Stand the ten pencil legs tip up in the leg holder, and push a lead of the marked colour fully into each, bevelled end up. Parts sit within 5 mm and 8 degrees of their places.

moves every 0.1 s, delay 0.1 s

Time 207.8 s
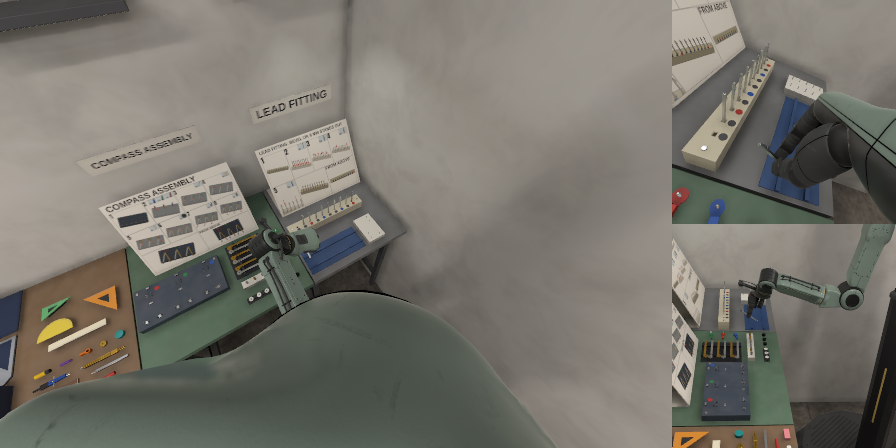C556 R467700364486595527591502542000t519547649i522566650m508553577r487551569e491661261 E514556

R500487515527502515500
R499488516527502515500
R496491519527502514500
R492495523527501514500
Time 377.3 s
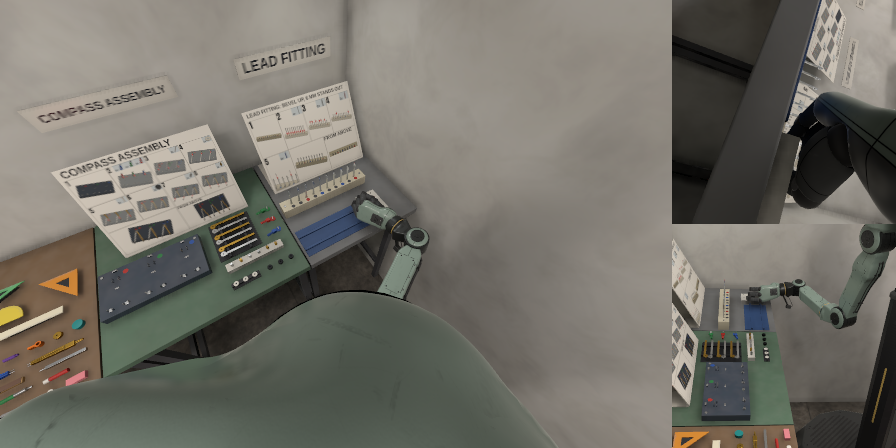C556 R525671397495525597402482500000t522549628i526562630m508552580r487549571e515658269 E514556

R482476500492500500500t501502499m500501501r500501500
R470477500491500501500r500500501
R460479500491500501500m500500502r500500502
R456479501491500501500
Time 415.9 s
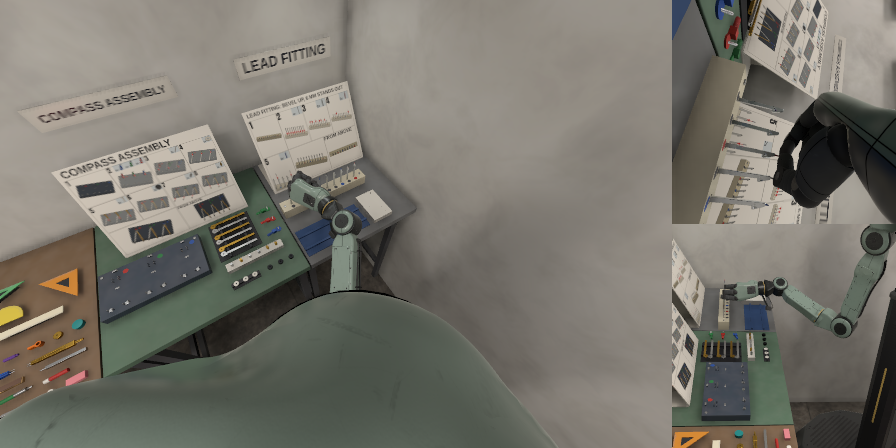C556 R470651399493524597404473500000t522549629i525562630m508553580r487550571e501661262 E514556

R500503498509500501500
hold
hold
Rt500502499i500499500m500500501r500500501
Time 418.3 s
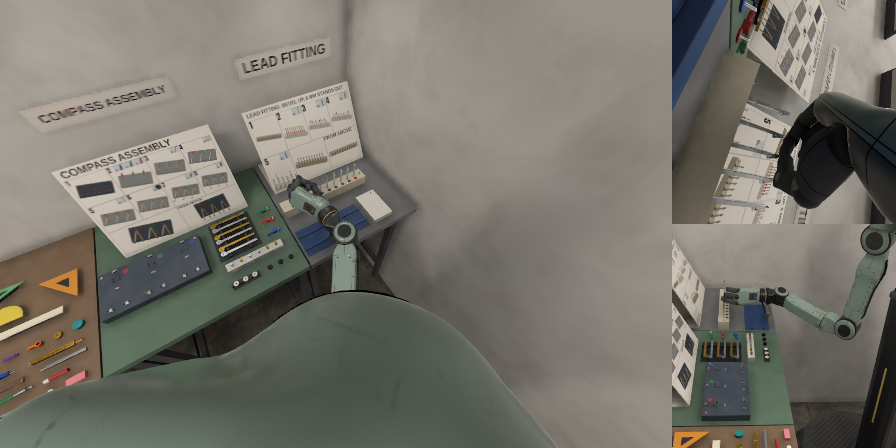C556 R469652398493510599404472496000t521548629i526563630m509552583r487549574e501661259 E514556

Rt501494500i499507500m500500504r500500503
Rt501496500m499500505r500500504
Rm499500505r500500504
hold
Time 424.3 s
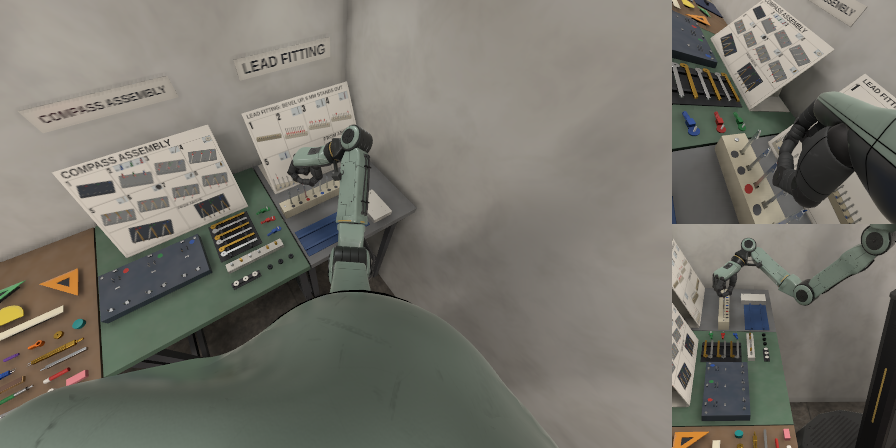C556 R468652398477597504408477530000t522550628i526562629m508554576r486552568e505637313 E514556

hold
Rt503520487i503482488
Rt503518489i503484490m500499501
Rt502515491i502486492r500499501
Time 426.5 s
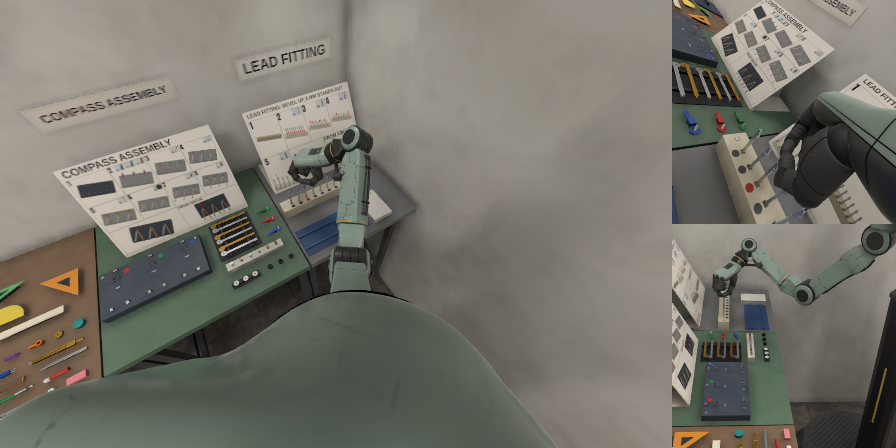C556 R468652399477597504408477530000t521550627i525563628m508553581r487550572e505637313 E514556

Rt503513493i502487494m500500499
hold
R500513500t503514493i501486494r500500499
hold
Rt503515492i502485493m500500499
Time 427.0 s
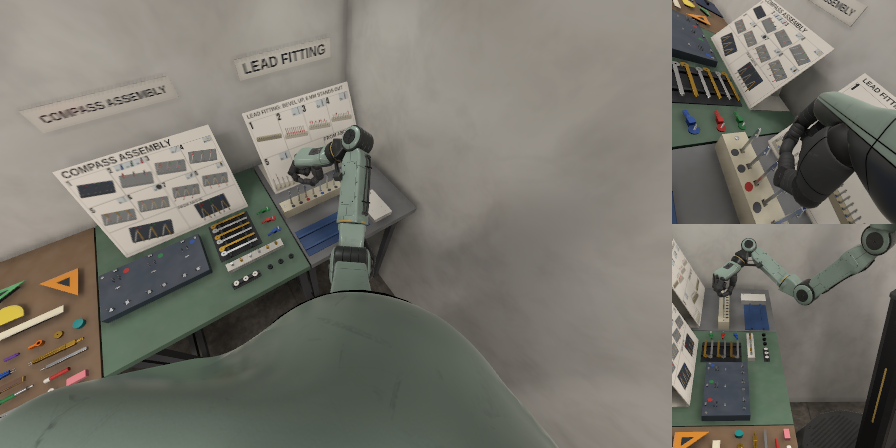C556 R469652399477597504408477530000t522550627i526563628m508553580r487550571e506637313 E514556

R501513501r500500499
Rt504516492i503484492m500501499
Rt504517491
Ri503483491m500500499
Rm500500499r500501499
Rt504518490
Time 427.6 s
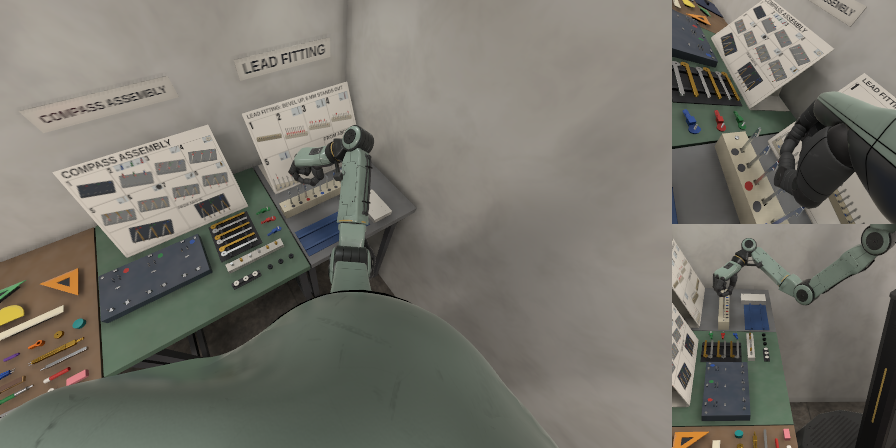C556 R469652399477597504408477530000t521550627i526563628m508553578r487550570e506637313 E514556

R500513501i503482490
R501513501t504519489m500500499
Ri503481489r500500499
Rt505520489
R500513501t505520488i504480488m500500499
Rt505521488
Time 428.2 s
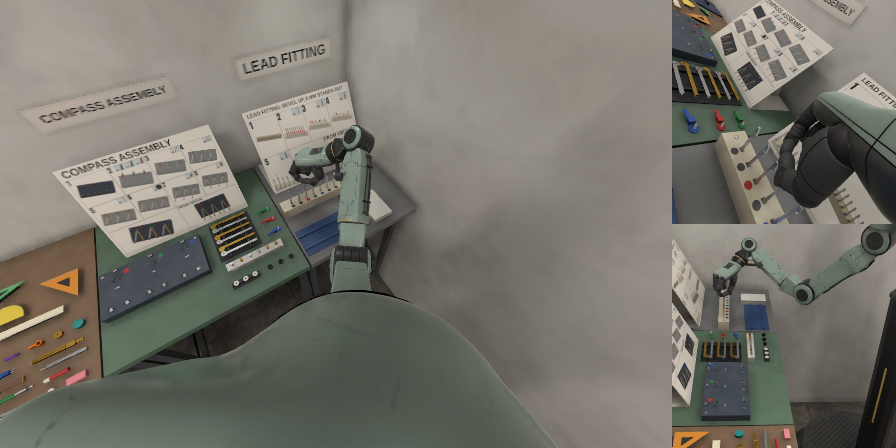C556 R469652399477597504408477530000t521550627i526563628m508553577r487551568e506637313 E514556

Rm500501499r500500499
hold
R501513502
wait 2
Rt505521487
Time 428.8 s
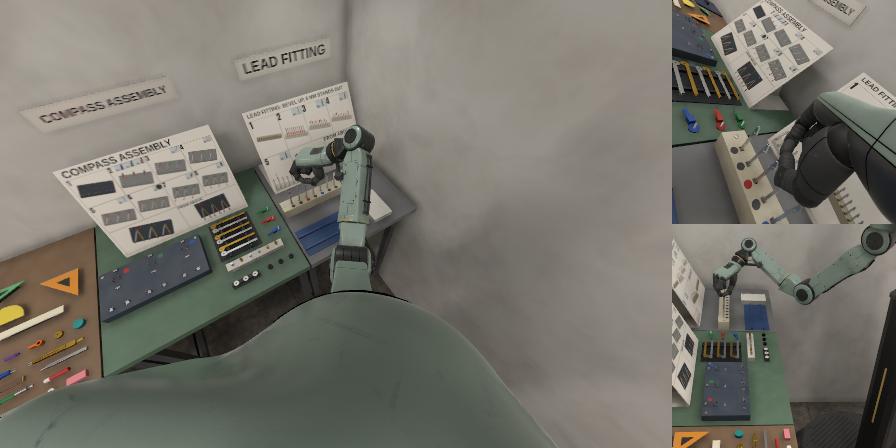C556 R470652399477597504408477530000t521550627i526563628m508554576r487551567e506636314 E514556

hold
hold
hold
hold
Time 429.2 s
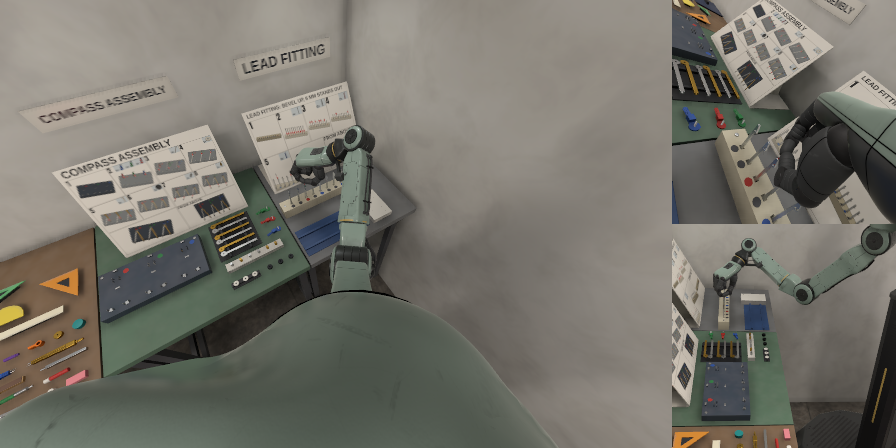C556 R470653399477597504408477530000t521550627i526563629m508554576r487551567e506637313 E514556

R499510501
hold
hold
hold
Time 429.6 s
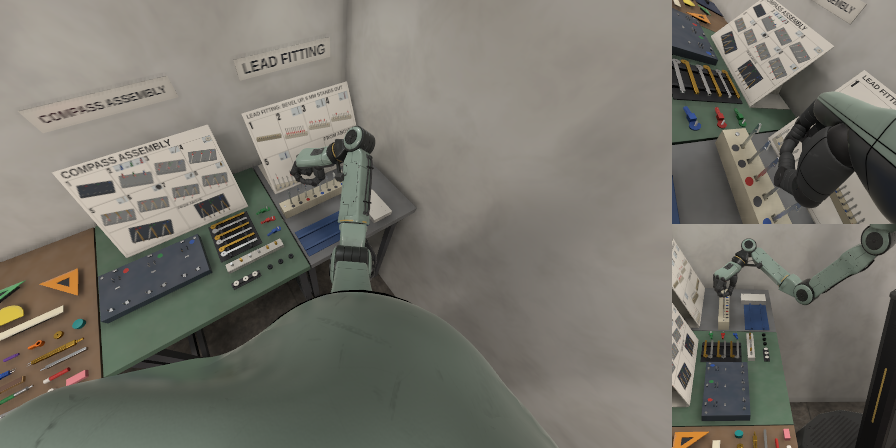C556 R470653399477597504408477530000t521550627i526563629m508554576r487551567e506637313 E514556

hold
R497507501
R495505500
R494504498i504480487
R494504498
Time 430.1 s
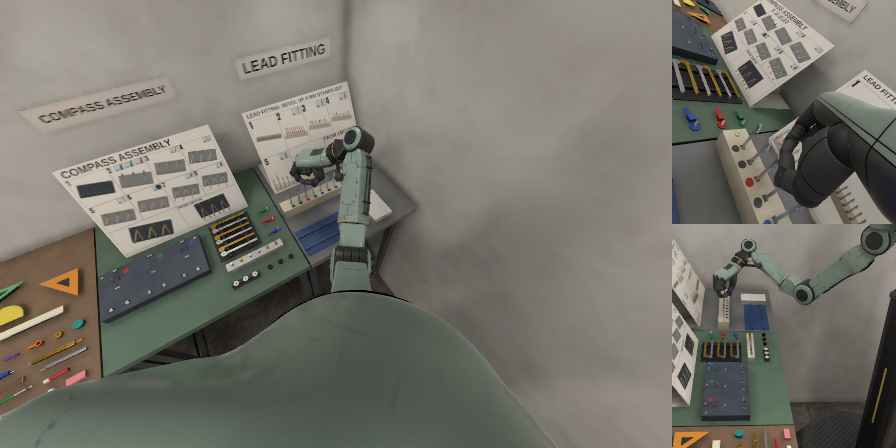C556 R469654399477597504408477530000t521550627i526562629m508554576r487551567e506637313 E514556

R495504499
hold
R497506500
R497507500
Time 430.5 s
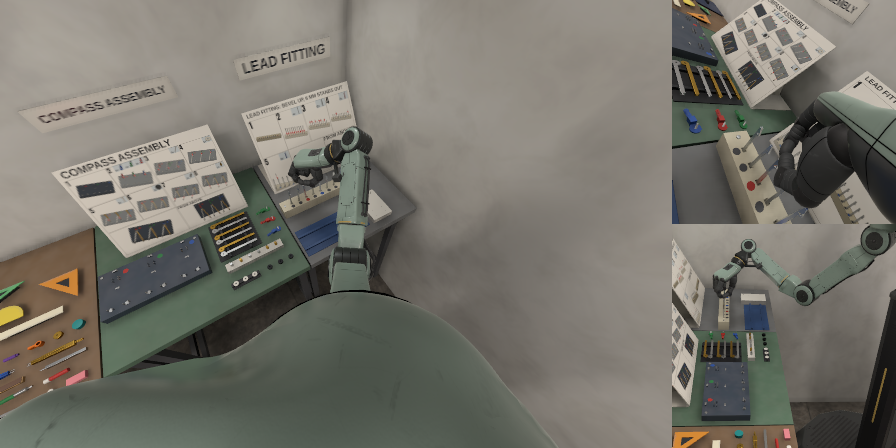C556 R468654398477597504408477531000t521550628i526562629m508554576r487551567e505637312 E514556

R498509500
R498511500
R498512500
R498513500
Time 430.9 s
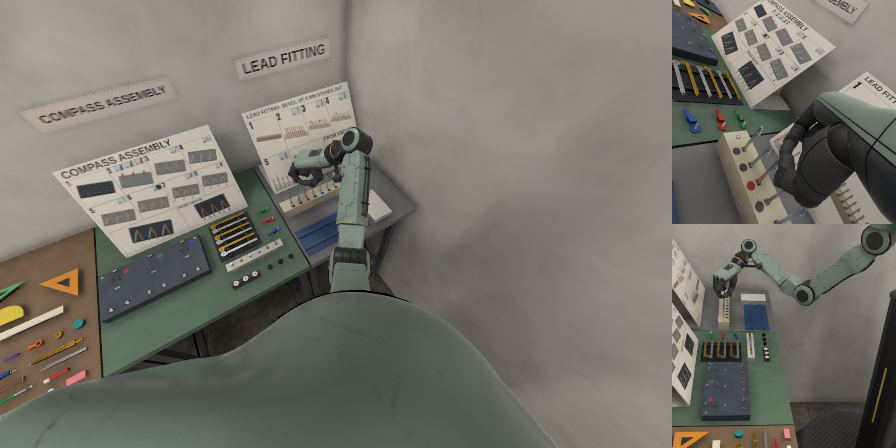C556 R468654398477597504408477530000t521550627i526562629m508554576r487551567e505637312 E514556

R498514500
hold
R499514501
hold
R500514502
R501514502
R501514502
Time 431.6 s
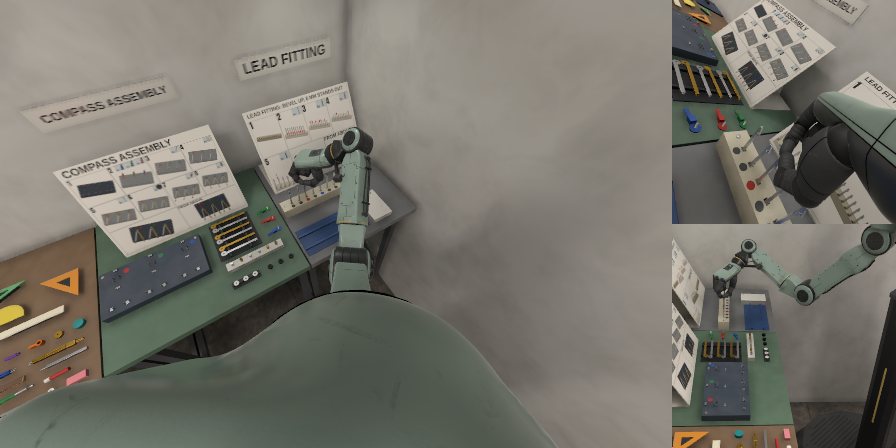C556 R469654399477597504408477530000t521550627i526562629m508554576r487551567e505637313 E514556

R501514502
R501514502
hold
hold
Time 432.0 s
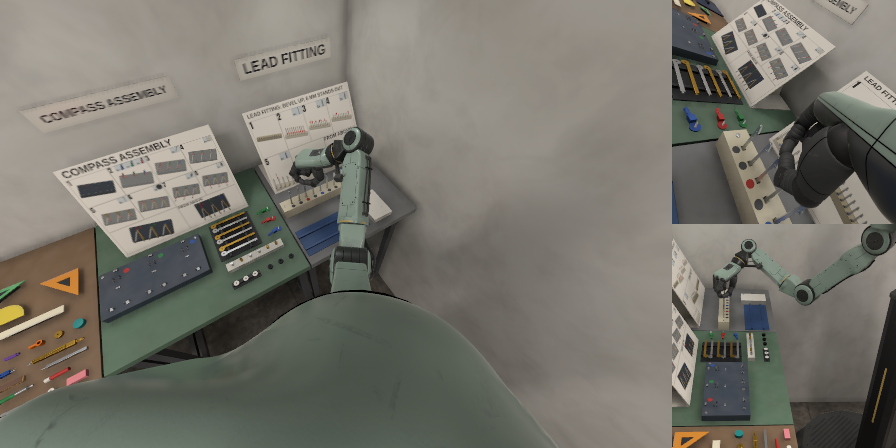C556 R469654399477597504408477530000t521550627i526562629m508554576r487551567e506637313 E514556

hold
R498510501
R497507500
R496505499
R495504499
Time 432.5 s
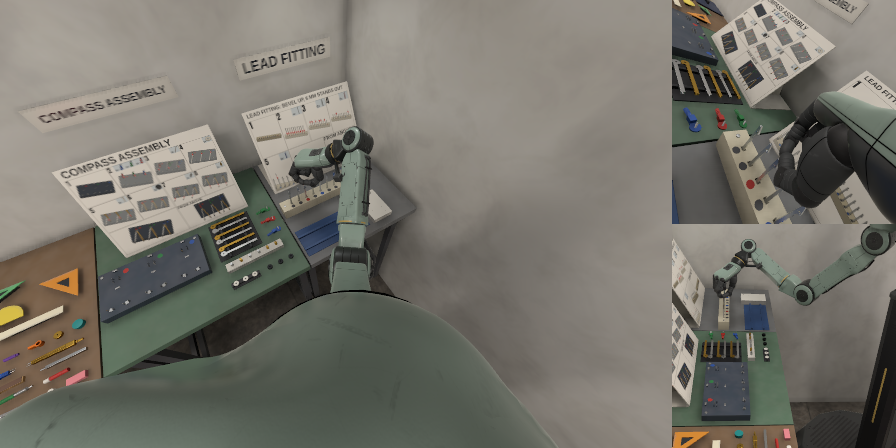C556 R469654398477597504408477530000t521550627i526562629m508554576r487551567e505637312 E514556

R496504499
R496505499
R497506500
R497508500
R497510500
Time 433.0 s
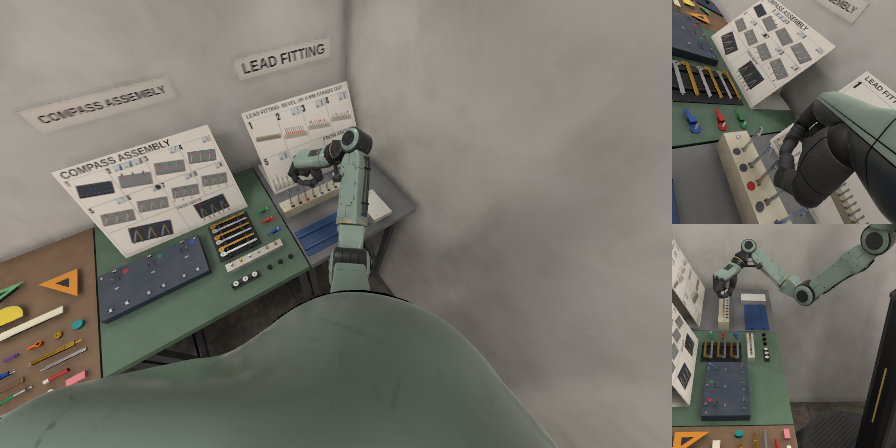C556 R468654398477597504408477530000t521550628i526562629m508554576r487551567e505637312 E514556

R497512500
R498513500
hold
R497513500
R497514500
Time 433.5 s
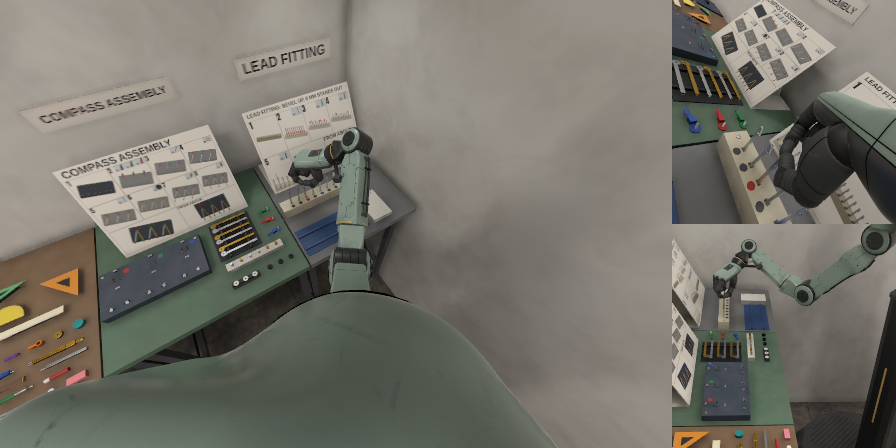C556 R468654398477597504408477530000t521550627i526562629m508554576r487551567e505637312 E514556

R498514501
R499514501
R500514502
R501514502
R501514502
R501514503
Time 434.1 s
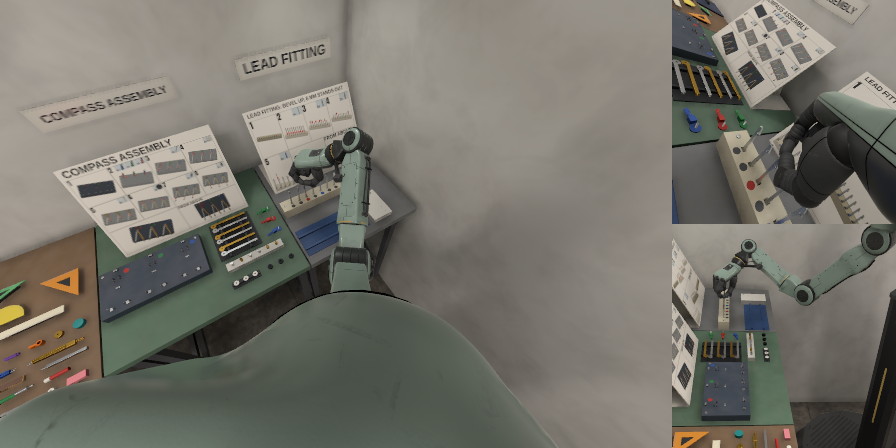C556 R469654399477597504408477530000t521550627i526562629m508554576r487551567e506637313 E514556

hold
hold
R500514502
hold
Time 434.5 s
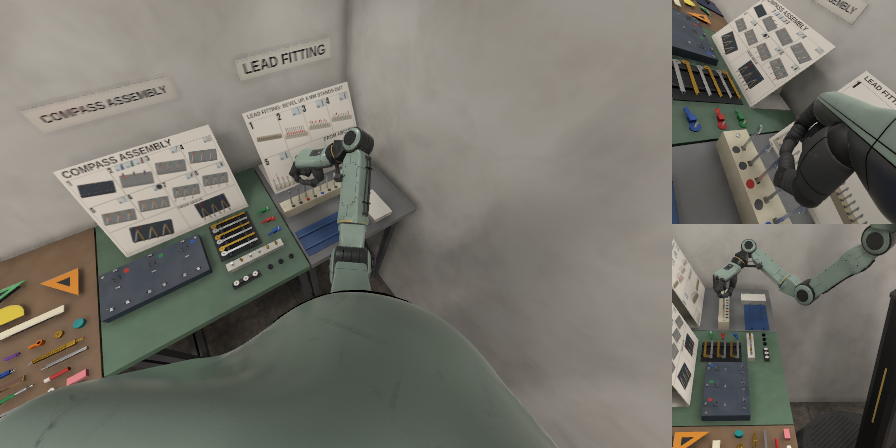C556 R469654399477597504408477530000t521550627i526562629m508554576r487551567e506637313 E514556

hold
R498510501
R497506500
R497505500
R496504500
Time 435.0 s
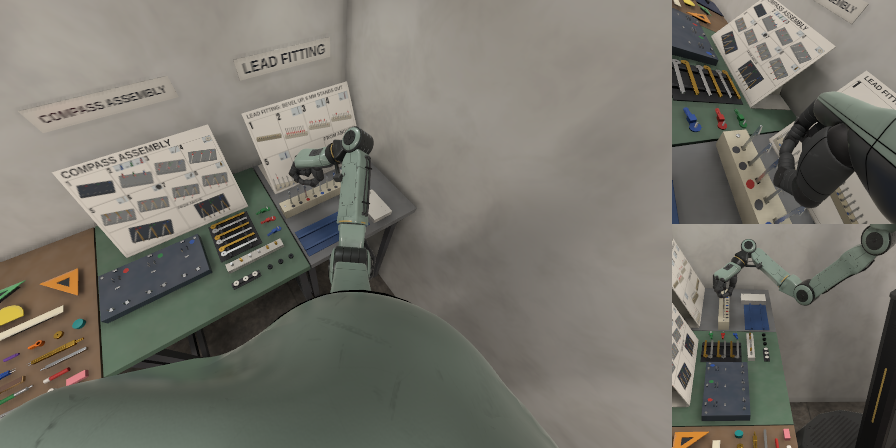C556 R469654398477597504408477530000t521550627i526562629m508554576r487551567e505637313 E514556

hold
R497505500
R498507500
R498508500
R498510501
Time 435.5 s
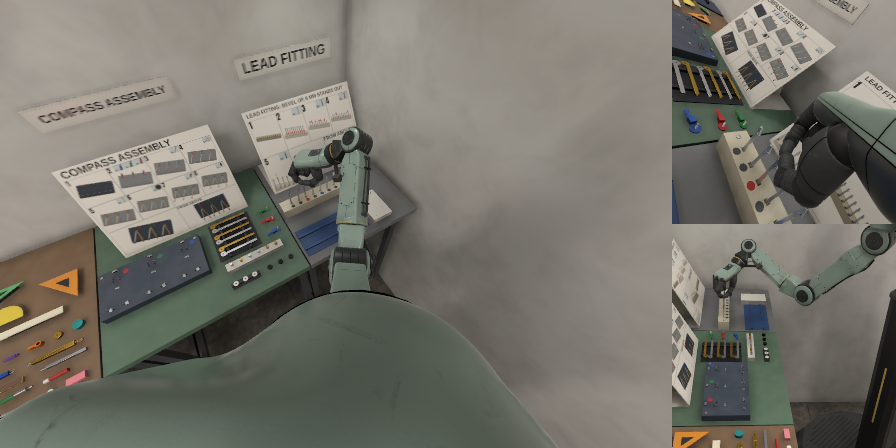C556 R468654398477597504408477530000t521550627i526562629m508554576r487551567e505637312 E514556

R498512501
R499513501
hold
hold
